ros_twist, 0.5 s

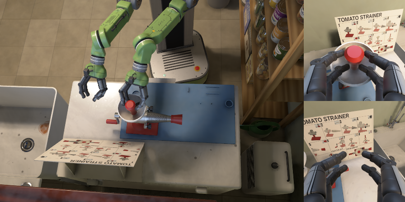R 575 -484 267, 71 -41 -58, -50 -87 0, 34, tips 19 -25 146, 18 25 147, -18 25 146, -18 -25 147. L 654 -311 281, 69 -41 -59, -51 -86 -1, 43, tips 19 29 147, 18 -30 147, -18 -18 144, -18 18 145. Base. Camera 1088 -184 1424, -35 -3 -94, 17 98 -10

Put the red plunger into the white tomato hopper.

right_twist: {linear: {x: 0.000, y: 0.000, z: 0.000}, angular: {x: 0.00, y: 0.00, z: 0.00}}
right_gripper: {position: 0.033}
right_thumb: {thumb_x: 0.000, thumb_y: 0.000, thumb_z: 0.000}
right_index: {index_x: 0.000, index_y: 0.000, index_z: 0.000}
right_middle: {middle_x: 0.000, middle_y: 0.000, middle_z: 0.000}
right_ring: {ring_x: 0.000, ring_y: 0.000, ring_z: 0.000}
left_twist: {linear: {x: 0.000, y: 0.000, z: 0.000}, angular: {x: 0.00, y: 0.00, z: 0.00}}
left_gripper: {position: 0.067}
left_thumb: {thumb_x: 0.000, thumb_y: 0.023, thumb_z: 0.000}
left_index: {index_x: 0.000, index_y: -0.020, index_z: -0.001}
left_middle: {middle_x: 0.000, middle_y: -0.049, middle_z: 0.005}
left_ring: {ring_x: 0.000, ring_y: 0.054, ring_z: 0.004}
cmd_vel: {linear: {x: 0.000, y: 0.000}, angular: {z: 0.000}}
